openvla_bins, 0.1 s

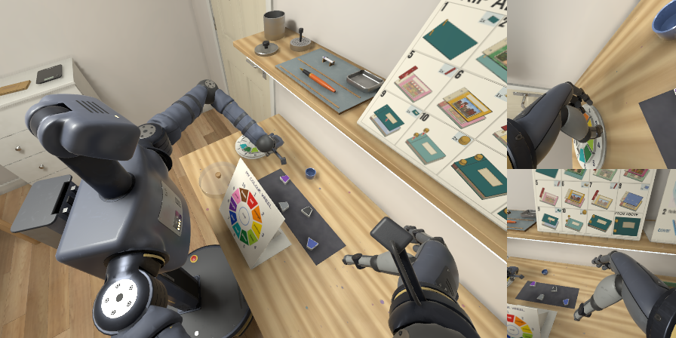R 209 126 373, -11 10 99, 94 -32 14, 96, tips 15 -12 123, 21 106 124, 4 106 125, -13 107 122, -28 104 102. L 94 -89 1143, -19 34 92, -71 61 -37, 30, tips 14 -16 124, 15 -78 125, 7 -44 74, -10 -40 66, -21 -39 59. Camera 915, -10 -62 -78

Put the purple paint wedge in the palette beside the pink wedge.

128 128 128 128 128 128 255 128 128 128 128 128 128 128 128 128 128 128 128 128 128 128 136 145 115 131 131 136 81 128 128 128 128 128 128 128 128 128 128 128 128 128 128 128
